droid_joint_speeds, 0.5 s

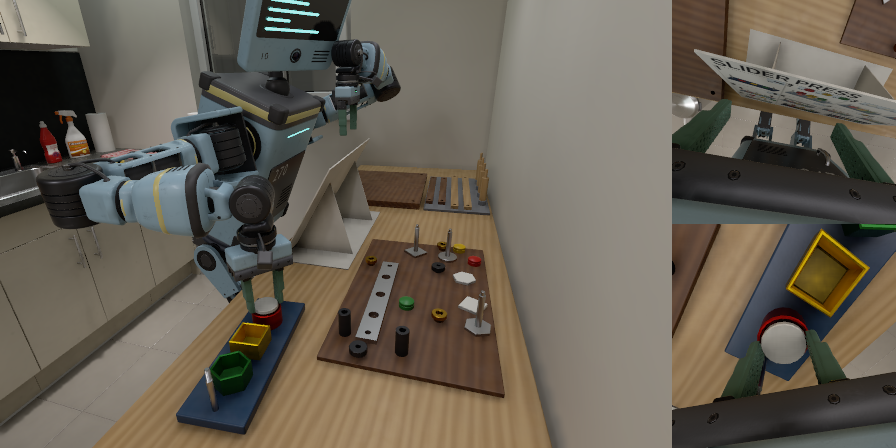R joints 122 110 -102 129 -95 89 -120, 272 -501 71, 0 0 -100, -65 -76 0, 47. L joints 133 24 -67 123 123 -105 106, 289 76 312, 0 0 -100, 0 -100 0, 110. Torso joints 434. Base. Camera 583 -1018 478, -28 88 -39, 96 29 -3

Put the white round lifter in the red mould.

[-0.01, 0.00, -0.02, 0.00, -0.01, -0.03, 0.00, 0.48, 0.00, 0.00, 0.00, 0.00, 0.00, 0.00, 0.00, 0.00, 0.000, 0.000, 0.000, 0.000]
